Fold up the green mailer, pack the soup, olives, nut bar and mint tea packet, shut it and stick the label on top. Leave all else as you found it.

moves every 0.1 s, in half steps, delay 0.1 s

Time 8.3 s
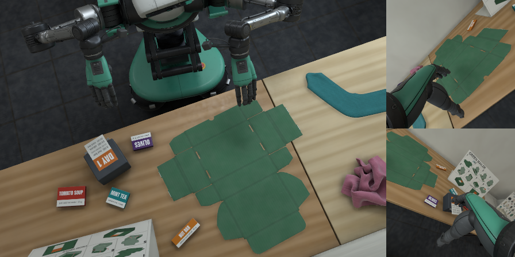C569 R415789398500600501520501402096t515488623i521606624m504606625r487607622l472604602e346788450 L522805404500600500480500598096t515512623i521394624m504394625r487393622l472396602e570797481

hold
R500494503 L500494503
R501484504e504494495 L500482503e496498495
R499468506497500500500e504484495 L498468504497500500500e494492495
R499456506e503470500 L498456504e492478499
R498448507e505460504 L499448506e488468501
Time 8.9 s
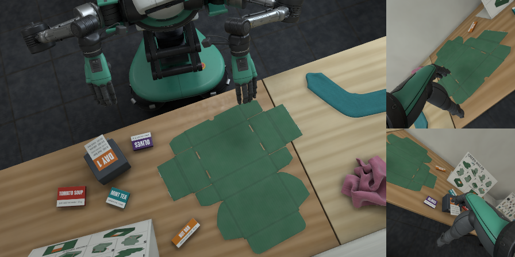C569 R415783399500600499520499402096t515488623i521606624m504606625r487607622l472604602e347784449 L522799404500600499480501598096t515512623i521394624m504394625r487393622l472396602e569795480

R500444503e508456501 L500442503e486462498
R500444500e508454504 L500444500e486460501
R500452500e505456506 L500452500e489460506
R501460502e500458510 L500460503e492462509
R501458502e501456512 L498458501e492460509
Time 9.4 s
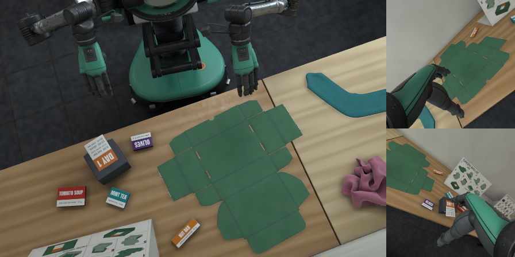C569 R414771399500600499520500402096t515488623i521606624m504606625r487607622l472604602e348775450 L522786405500600499480501598096t515512623i521394624m504394625r487393622l472396602e566786480

R500464500e500460510 L500464500e492466509
R500462500e500460510 L500462500e492464509
R500456500e501456512 L500456500e490460510
R500452500e501452512 L498454501e489456508
R500454500e503452510 L500454500e489456508
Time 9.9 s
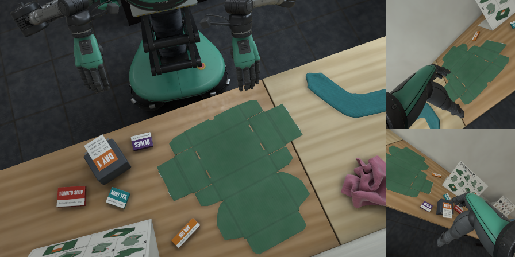C569 R415760399500600500520500402096t515488623i521606624m504606625r487607622l472604602e349764453 L521776405500600499480501598096t515512623i521394624m504394625r487393622l472396602e564777482

R502460499e501454512 L502460499e490458510
R502458499e501454512 L500458497e489460508
R500454497e503452510 L499456498e488458507
R499454498e504454509 L500454500e488458507
R500456500e504456509 L500456500e488460507
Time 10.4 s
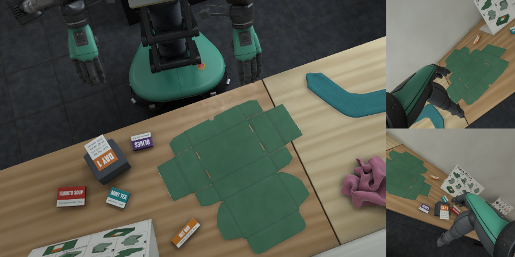C569 R415748399499600500520500402096t515488623i521606624m504606625r487607622l472604602e350750456 L522764405501600499480501598096t515512623i521394624m504394625r487393622l472396602e560764484

R502456499e504454509 L500458497e486462505
R500458497502500499500e504454509 L500460497e485464504
R500466497e502458509 L500466497e486468505
R500476497e500470507 L499476498e488478504
R500488497 L502488499501500502500e489496498
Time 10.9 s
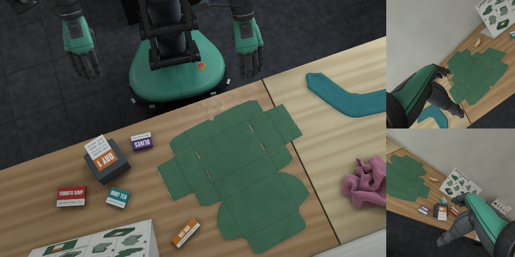C569 R415739398500600500520500402096t515488623i521606624m504606625r487607622l472604602e351741457 L522755404501600499480501598096t515512623i521394624m504394625r487393622l472396602e557756485

R500500497 L502500499e492506493
L500502497e495506494
hold
R501492502500500500500 L498492501499500498500
hold
